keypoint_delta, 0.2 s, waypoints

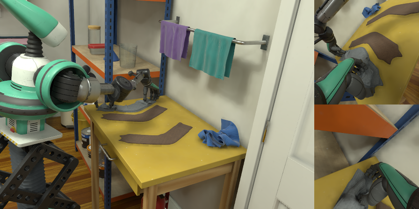R -4 637 1626, 0 100 0, 52 0 85, 56, tips 16 8 123, 21 79 126, 4 79 125, -12 80 122, -27 82 109. L -263 637 1479, 1 100 1, -100 1 -3, 59, tips 15 -13 124, 21 -87 124, 4 -86 125, -12 -81 122, -28 -83 109. Base. Camera 1515, 3 38 92, 100 -7 0

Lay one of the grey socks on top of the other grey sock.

R502500500493500497500501504t500497500i500503500m500503500r500503500l500502500 L500500500495501500504501501t500501500i500501501m500500501r500499500l500499500 B500500500
